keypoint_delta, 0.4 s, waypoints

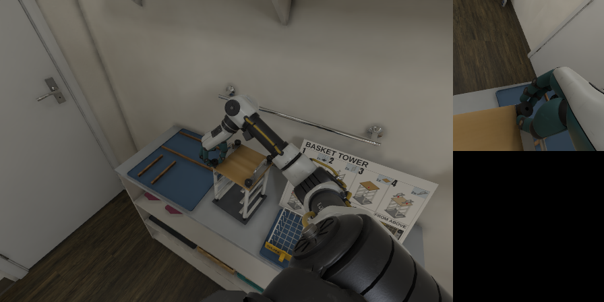R -42 532 516, 0 100 0, -97 0 -23, 20, tips 15 29 125, 24 64 126, 6 65 126, -10 40 66, -21 39 59. Base. Head -43 43. Camera 786, 0 68 73, 100 0 0

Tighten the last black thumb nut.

R499499500483500497518500501t500515495i499495498m500494497r500500497l501500497 B500500500 E501499
